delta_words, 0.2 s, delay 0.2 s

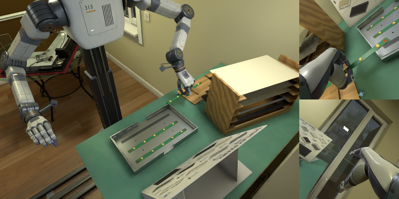R -396 591 420, 56 57 -60, 39 -82 -42, 96, tips 15 -12 123, 21 106 124, 4 106 125, -13 107 122, -28 104 102. L 161 703 802, 0 100 0, -61 0 79, 3, tips 18 -33 107, 19 -58 108, 7 -45 63, -11 -43 56, -22 -42 51. Base. Camera 763, -3 68 74, 100 5 0

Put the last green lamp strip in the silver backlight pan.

R right 0t500500500r500500500l500500500 L left 80 near 47 cw 1 close 3t500496497i501505498m500500500r500500500l501501500 B500500500
